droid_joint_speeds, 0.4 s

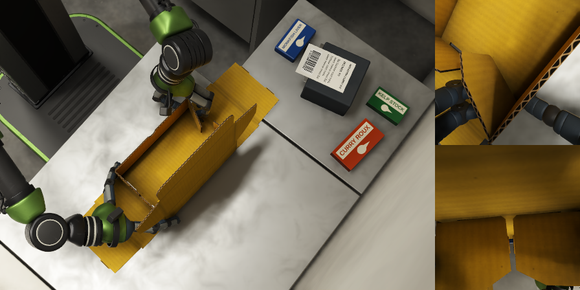R joints 14 5 63 73 -54 148, 519 -130 808, 0 83 -56, -100 1 0, 126, tips 0 -84 139, 12 86 139, -12 88 137. L joints -17 -1 88 21 -96 41, 462 76 804, 37 -1 -93, -83 -45 -33, 32, tips 0 24 130, 12 -26 131, -12 -24 131. Torso joints 721. Base. Camera 764 -189 2030, -16 19 -97, 76 65 1

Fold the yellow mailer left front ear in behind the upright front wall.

[0.00, 0.00, 0.00, 0.00, 0.00, 0.00, 0.00, 0.000, 0.000, 0.000, 0.000, 0.000, 0.000, 0.000, 0.000, 0.000, -0.26, 0.08, -0.06, -0.31, -0.19, -0.30, 0.83, 0.000, -0.015, -0.007, 0.000, 0.021, -0.007, 0.000, 0.011, -0.004, 0.000, 0.000, 0.000, 0.000]
